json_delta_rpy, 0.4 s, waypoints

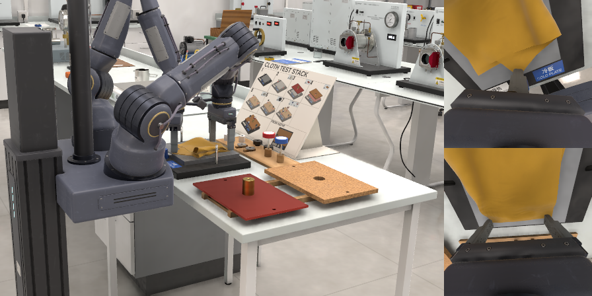R 466 113 51, 0 -1 -100, 0 100 -1, 110. L 295 112 51, 0 0 -100, -51 -86 0, 0. Base. Camera -486 -1532 593, 48 83 -28, 87 -50 2

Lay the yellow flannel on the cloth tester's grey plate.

{"right": {"position": {"x": 0.1, "y": -0.2, "z": -1.5}, "rotation": {"roll": -0.2, "pitch": -0.1, "yaw": 0.0}}, "left": {"position": {"x": 5.1, "y": 21.5, "z": -0.6}, "rotation": {"roll": -0.2, "pitch": 0.1, "yaw": -5.0}}, "base": {"forward": 0.1, "left": 0.0, "turn_left": 0.0}}
